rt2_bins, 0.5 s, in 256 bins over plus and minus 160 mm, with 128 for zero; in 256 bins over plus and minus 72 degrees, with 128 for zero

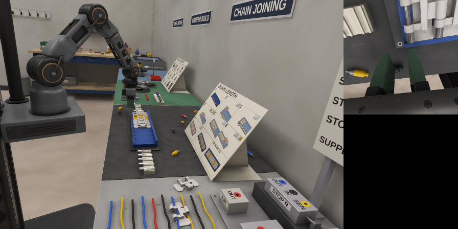R 474 131 67, 1 -1 -100, -35 -94 1, 22. Base. Camera 7 -1018 456, 52 79 -33, 85 -52 8

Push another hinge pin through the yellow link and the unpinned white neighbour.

0 157 214 121 128 128 127 194 128 128 128
